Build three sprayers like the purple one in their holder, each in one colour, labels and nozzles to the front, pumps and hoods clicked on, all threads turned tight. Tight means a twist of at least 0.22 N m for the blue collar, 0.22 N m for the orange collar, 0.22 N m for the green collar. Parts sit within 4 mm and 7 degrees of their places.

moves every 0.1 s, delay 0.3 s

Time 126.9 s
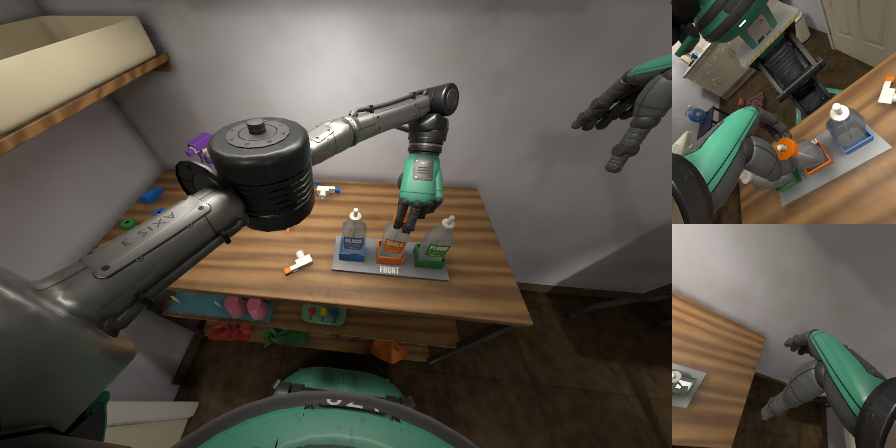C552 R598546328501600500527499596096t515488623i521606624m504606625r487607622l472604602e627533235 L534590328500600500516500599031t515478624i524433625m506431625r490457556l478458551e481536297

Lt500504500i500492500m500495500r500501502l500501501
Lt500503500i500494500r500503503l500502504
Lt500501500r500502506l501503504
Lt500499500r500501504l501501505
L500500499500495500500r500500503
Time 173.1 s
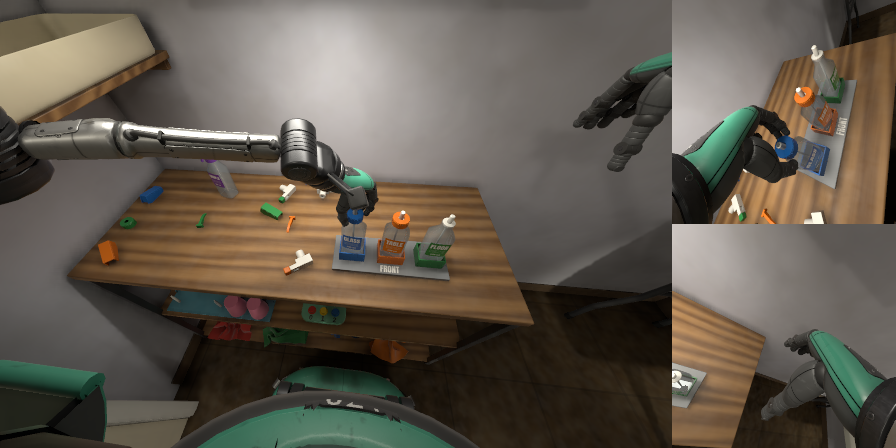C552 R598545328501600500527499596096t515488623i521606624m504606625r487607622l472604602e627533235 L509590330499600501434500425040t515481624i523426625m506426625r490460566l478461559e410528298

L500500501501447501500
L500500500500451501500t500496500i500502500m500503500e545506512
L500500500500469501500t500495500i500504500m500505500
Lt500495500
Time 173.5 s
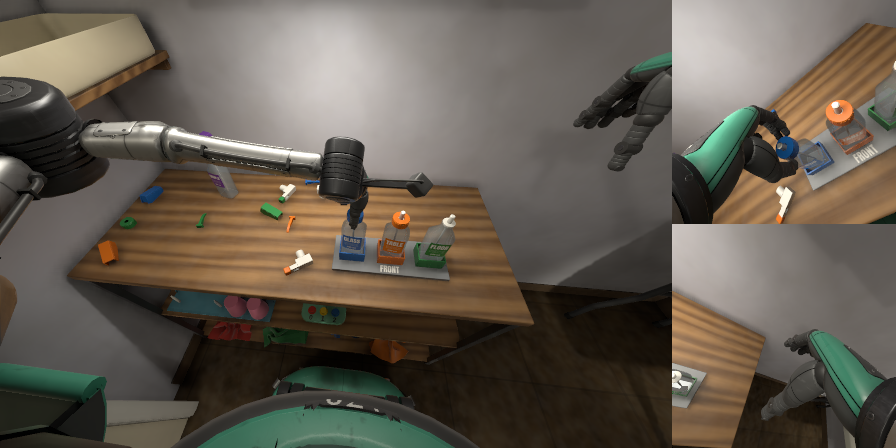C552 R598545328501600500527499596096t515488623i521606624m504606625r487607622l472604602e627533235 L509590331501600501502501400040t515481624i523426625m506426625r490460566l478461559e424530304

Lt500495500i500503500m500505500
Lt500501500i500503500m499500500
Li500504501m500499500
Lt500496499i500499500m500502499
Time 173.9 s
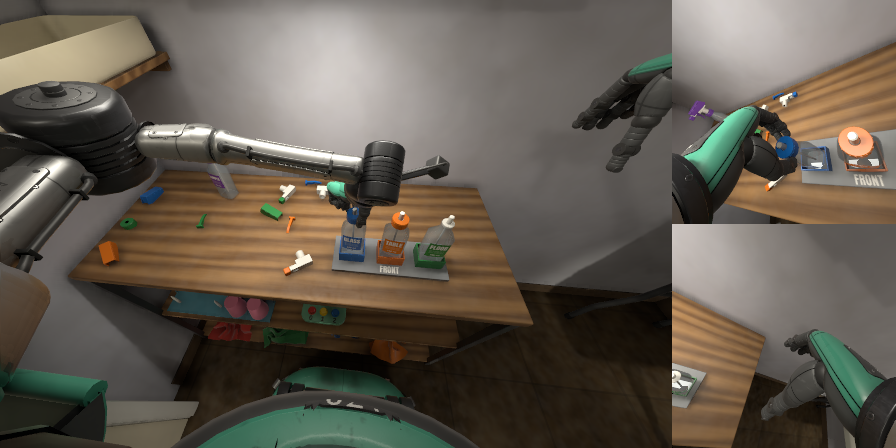C552 R598546328501600500527499596096t515488623i521606624m504606625r487607622l472604602e627533235 L509590331500600501529501404032t515477625i523430625m506430625r490460566l478461559e432531306

Lt501488498i500501500m500505499r500499498l501499499
L500500499500499500500t501485497i500502499m500507498r500500497l501499497
Lt500492499i500502499m500504499
L499500500500505500500t500492498i499504499m500506498r500500497
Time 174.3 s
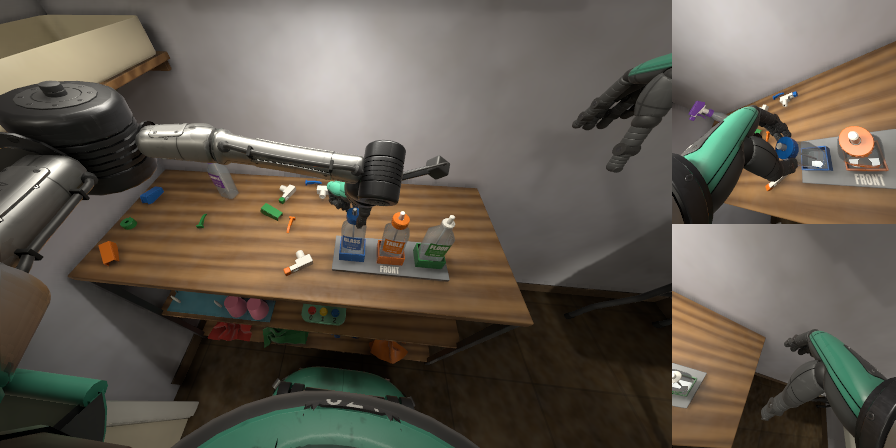C552 R598546328501600500527499596096t515488623i521606624m504606625r487607622l472604602e627533235 L509590331500600501529501404031t515476624i524430625m506430625r490460566l479461559e432531306

L500500500499523500500t500491498r500500497l500500498
L500500500499541500500t500489498i499505499m500507498l500500498
L499500500500551500500t500488497r500500497l500500498e454493486
L498500500500554499500t500486497i500506499m500507498l500499498
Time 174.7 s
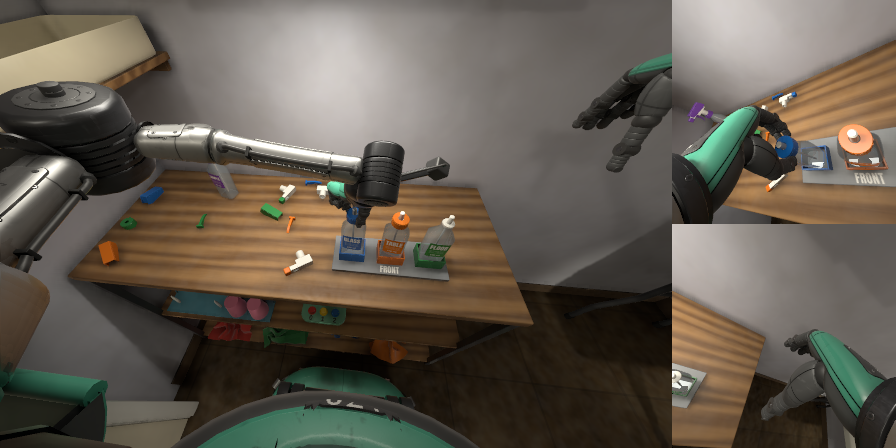C552 R598546328500600500527499596096t515488623i521606624m504606625r487607622l472604602e627533235 L509590331500600500518501402030t516475624i523430625m506430625r491460562l479460556e428531305

L499500500500554499500t500485496m500508498r500500497l500499498
L500500500500553499500i499507499r499499497l500499498e472495486
L500500500500549499500l500499498e484489491
L500500500500544499500
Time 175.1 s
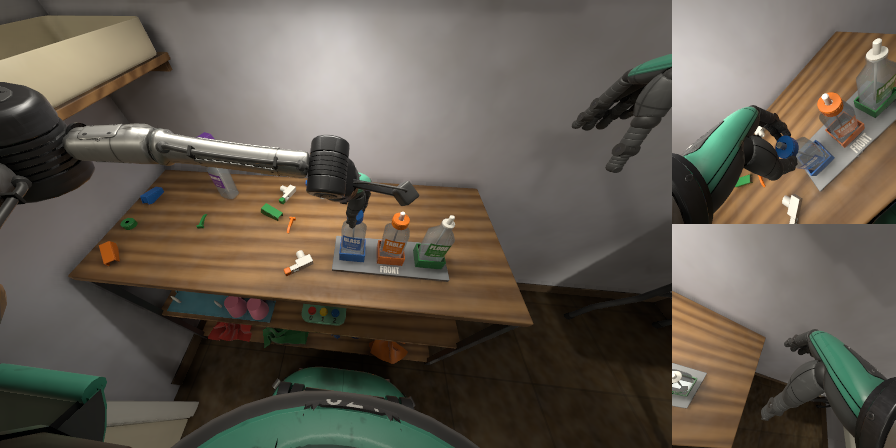C552 R598546328501600500527499596096t515488623i521606624m504606625r487607622l472604602e628533235 L509590331499600500447500415029t516475624i524431625m506431625r491460559l479460553e412529300

L500500501500541499500
L500500501499541499500t499485496r500498499
L500500500500542499500e511511506
L500500500500546500500
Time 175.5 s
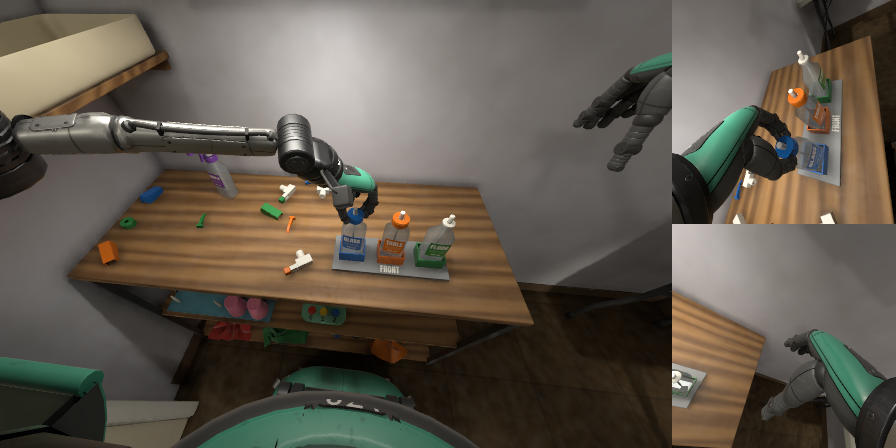C552 R598545328501600500527499596096t515488623i521606624m504606625r487607622l472604602e627533235 L509590330499600501407499464029t516475624i523431625m506431625r490459557l478459552e408527297

L500500500500551500500
L500500500499554500500e536516515
L500500500500554500500
L501500500500554500500
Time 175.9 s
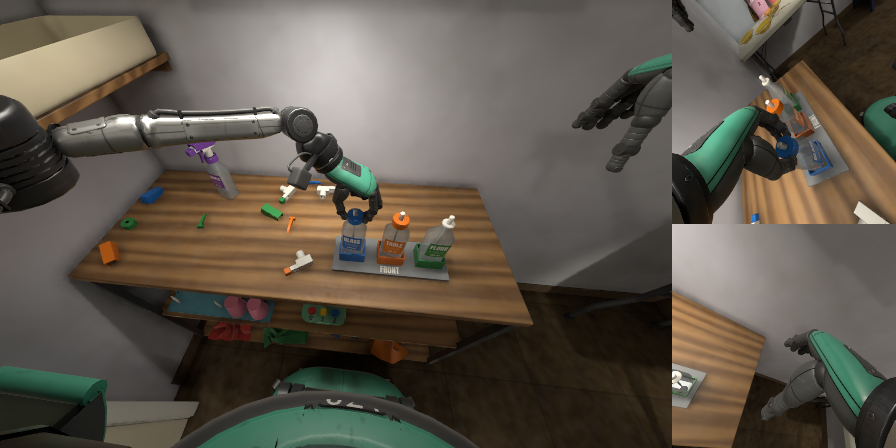C552 R598546328501600500527499596096t515488623i521606624m504606625r487607622l472604602e627533235 L509591331499600501404499527029t516475624i523431625m506431625r490457556l478459551e414533301

L501500500500554500500e553501512
L500500500500554501500
L500500500501552501500
L500500499500535501500
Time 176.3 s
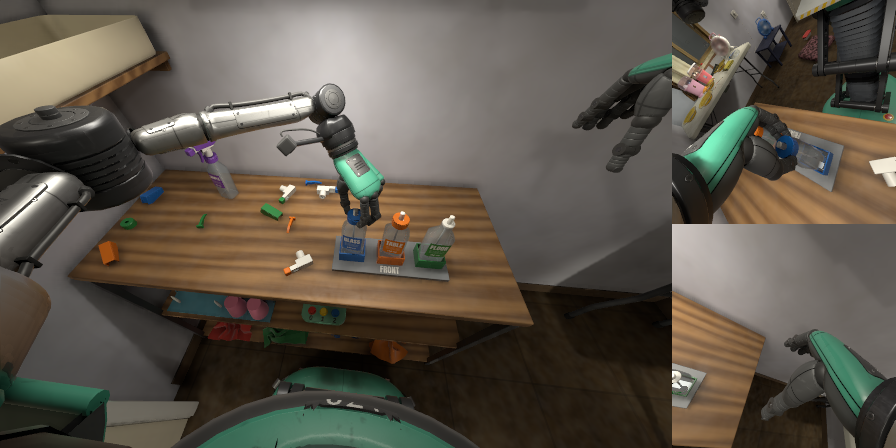C552 R598546328501600500527499596096t515488623i521606624m504606625r487607622l472604602e627533235 L509591331501600500449501586029t516475624i523431625m506431625r490457556l478459551e433536306

L499500499500515501500
L498500500t498485496
hold
hold
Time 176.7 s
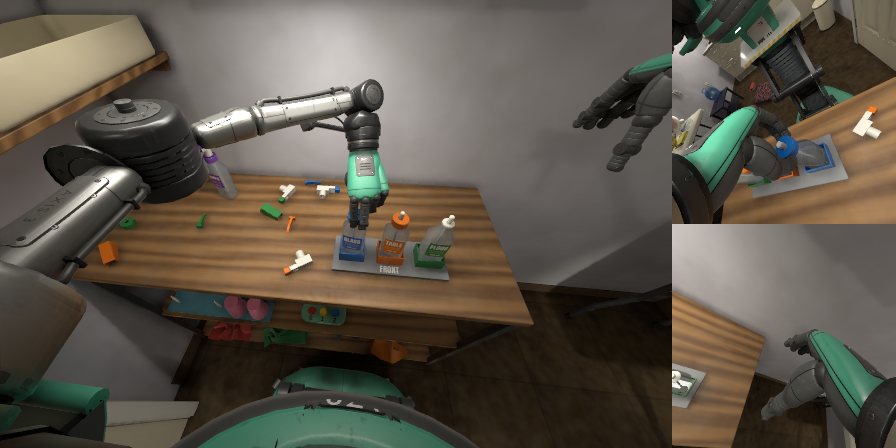C552 R598546328501600500527499596096t515488623i521606624m504606625r487607622l472604602e627533235 L509590330501600499496501600029t516475624i523431625m506431625r490457556l478459551e446536307

Lt499488498i500505499m500507498
Lt500496499i500502499m500503499
Lt501500500i500499500m500499500
Lt500501500i500498500
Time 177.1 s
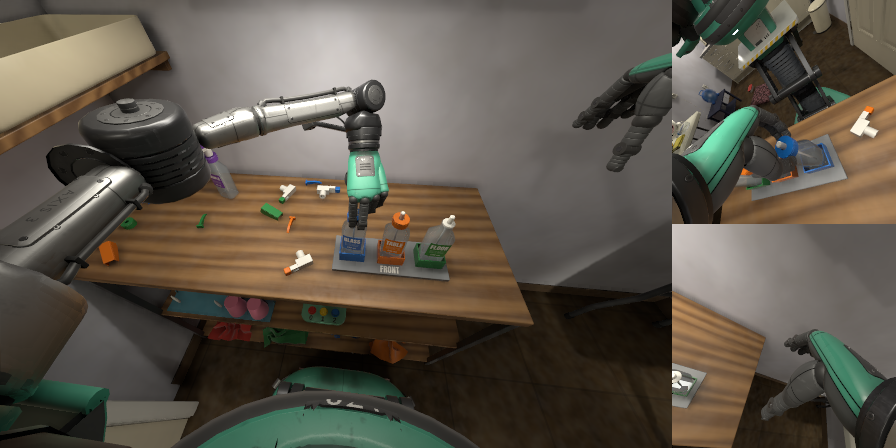C552 R598546328501600500527499596096t515488623i521606624m504606625r487607622l472604602e627533235 L509591331500600500496500600029t515475624i523431625m506431625r490457556l478459551e446536307

Lt500501500i500498500m500498500
Lt500502500i500497500m500498500
Lt500503500i500496500m500496500
hold
Li500499500r500501502l500501502
Lt500501500r500503503l500501504
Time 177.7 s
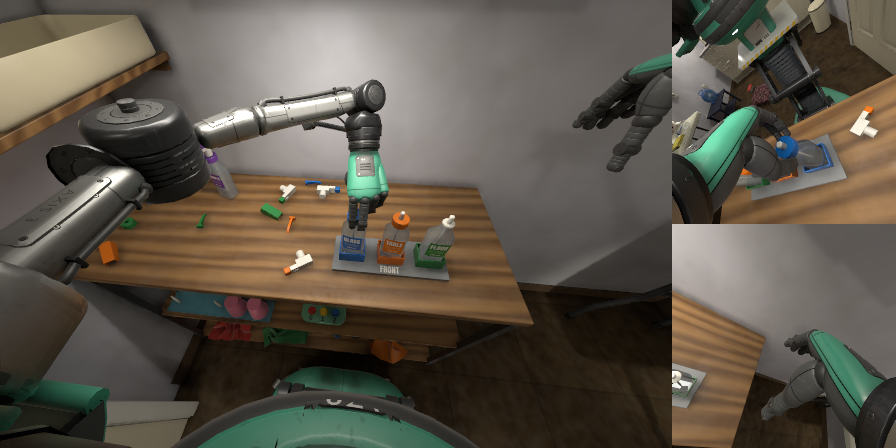C552 R598546328501600500527499596096t515488623i521606624m504606625r487607622l472604602e627533235 L509591331500600500496500600036t516478625i524427625m506427626r490457556l478459551e446536307

L500499500500498500500r500502506l500501503
L500500500501481500500r500501504l501502503e482498500
L500500500501461500500l501502503
L499500500500449500500r500500502l501501503e450500495
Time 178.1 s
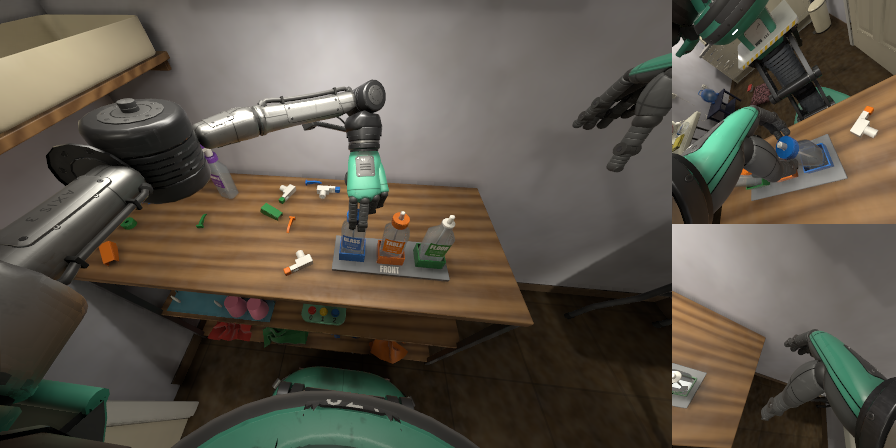C552 R598546328501600500527499596096t515488623i521606624m504606625r487607622l472604602e627533235 L509590331500600500495500600039t515480625i524426625m506425626r490460559l478460554e446536307

L499499499500447499500r500500502
L499499500500446499500r500500502l500500502
L500499500500446499500r500500502e451493485
L500499499500446499500r500500502
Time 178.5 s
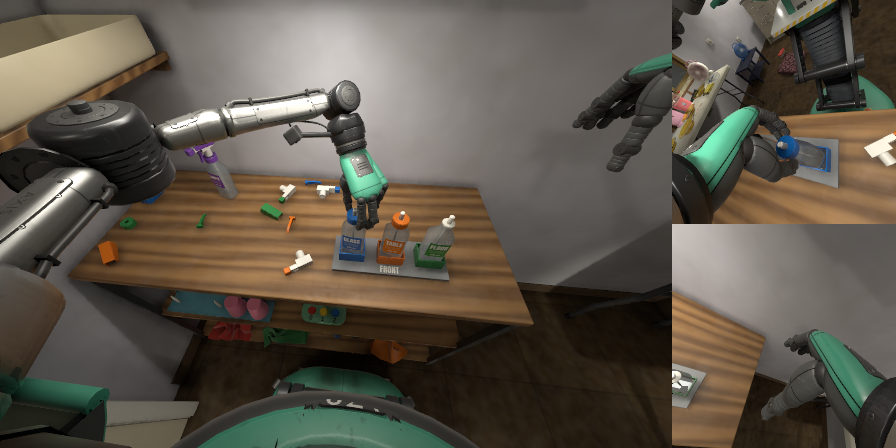C552 R598545328501600500527500596096t515488623i521606624m504606625r487607622l472604602e628533235 L509591331499600501438499579039t515480625i524426625m506425626r490460563l479461558e429535305

L500499499500447499500r500500502l500500501
L500499499500451499500e475478488
L500499500500456499500
L500499499500459499500
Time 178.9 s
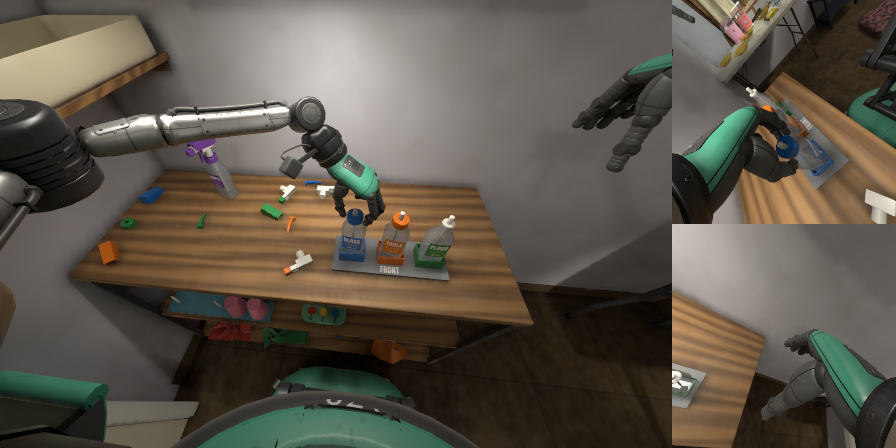C552 R598546328500600500527499596096t515488623i521606624m504606625r487607622l472604602e627533235 L509591331499600501403499524039t515480625i524426625m506425626r490460565l478461559e416533301

L500499499500460500500e496489497
L500500499500459500500
L501500500500455500500
L501500500500451500500
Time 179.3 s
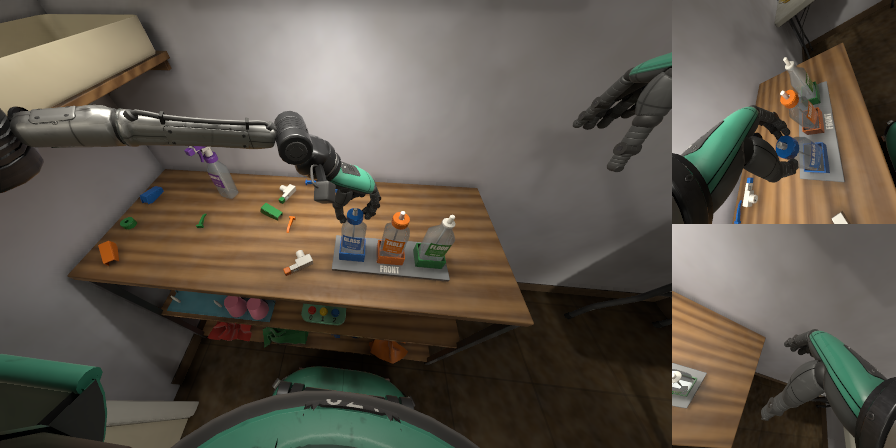C552 R598545328501600500527499596096t515488623i521606624m504606625r487607622l472604602e627533235 L509591330499600501410500457039t515480625i524426625m506425626r490460566l478461560e408523297

L501499501501448500500e529501514
L501499501501446500500
L501499501501445501500e546502517
L500500500500446501500t500499500m500501500
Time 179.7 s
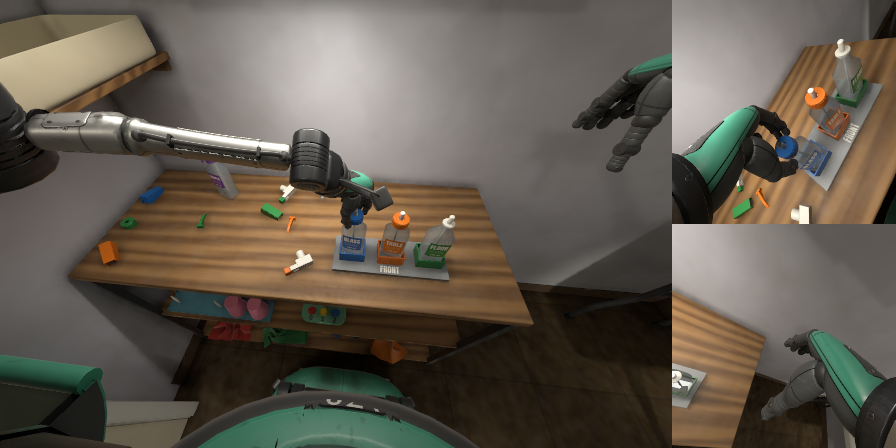C552 R598546328501600500527499596096t515488623i521606624m504606625r487607622l472604602e628533235 L509591330500600500456500410039t515480625i524426625m506425626r490460566l478461560e415525300

L500500500500459501500t500495500i500505500m500506500
L500499500500479501500
Lt499495500i500505500m500506500
Lt499500500i500505500m500501500
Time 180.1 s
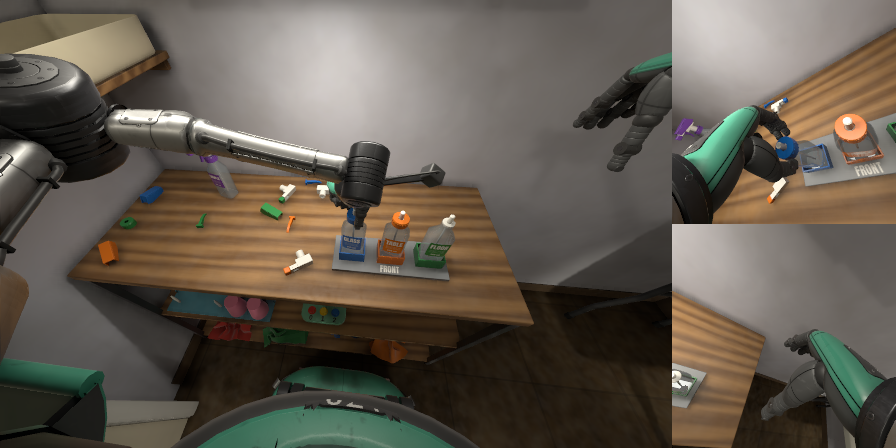C552 R598545328501600500527499596096t515488623i521606624m504606625r487607622l472604602e627533235 L509590331501600501519501402039t515480625i524426625m506426626r490460566l478461560e428525305

L499500499i500505500
Lt500497499i500501500m500502499
Lt501490498i500502499m500505498r500500499l501499499
Lt501485497i499504499m500507498r500500497l501499497
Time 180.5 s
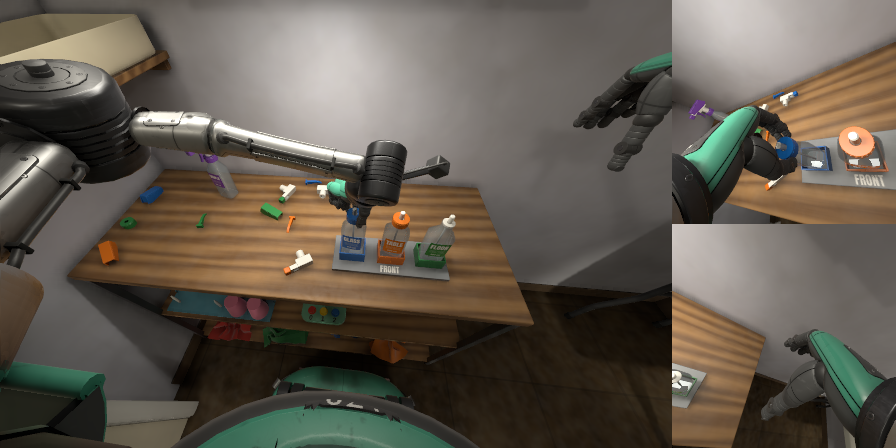C552 R598545328501600500527499596096t515488623i521606624m504606625r487607622l472604602e627533235 L509590331500600501530501404032t515478625i524432626m506430626r490460566l478461560e433527306

L500500500500513500500t501488498e489494498
L500500500500533500500t501488497r500500497
L499500500499548500500t500488497i499506498m500507498r500500497l501500498
L499500500499553500500t500486497l501500498e456495485
L499500500500554499500t500485496i499507498m500508497r500500497l500500498
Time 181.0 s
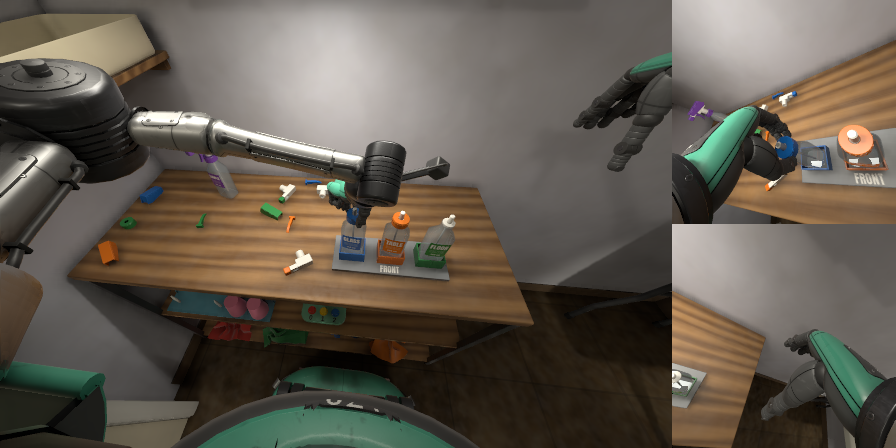C552 R598545328501600500527499596096t515488623i521606624m504606625r487607622l472604602e627533235 L509590331500600501518501402029t516476624i524432626m506431625r490460563l479460557e428525305

L500500499500554499500t500483496r500500497l500500498
L500500499500551499500l500500498e476491487
L499500500500545499500t500484496r500499497l500499498
L500500501500541499500l500499498
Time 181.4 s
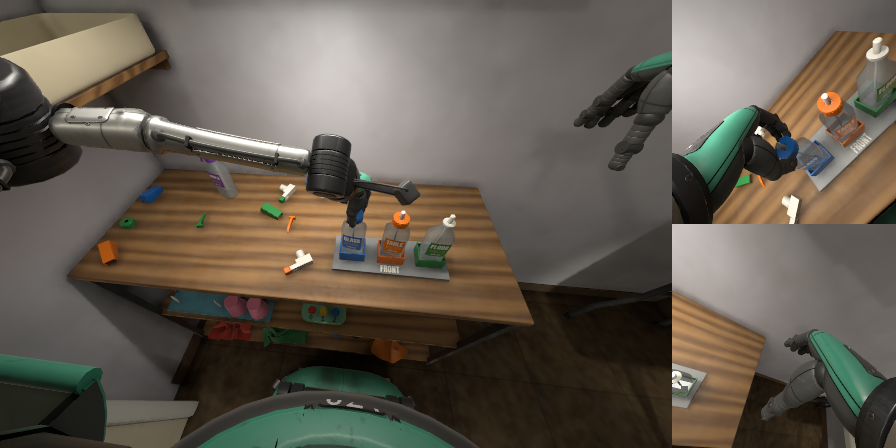C552 R598545328501600500527499596096t515488623i521606624m504606625r487607622l472604602e627533235 L509590331499600501447500415029t516476624i523432625m507431625r490460560l479460555e412524299

L500500501500539499500
L500499501500539499500e502521503
L500500501500540500500r499499499l500499499e506533505
L500500500499545500500
